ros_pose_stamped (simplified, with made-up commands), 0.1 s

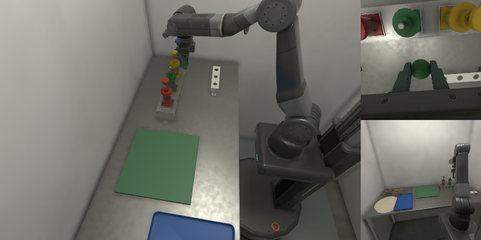R 559 -260 219, -1 0 -100, 0 -100 0, 31. Base. Camera 433 556 824, 12 -61 -78, -99 -17 -2
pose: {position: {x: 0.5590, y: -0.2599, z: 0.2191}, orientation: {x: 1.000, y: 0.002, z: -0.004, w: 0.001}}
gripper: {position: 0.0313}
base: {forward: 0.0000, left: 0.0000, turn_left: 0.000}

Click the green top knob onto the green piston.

pose: {position: {x: 0.6044, y: -0.2456, z: 0.2426}, orientation: {x: 1.000, y: 0.002, z: -0.001, w: -0.001}}
gripper: {position: 0.0000}
base: {forward: -0.0001, left: -0.0001, turn_left: 0.000}
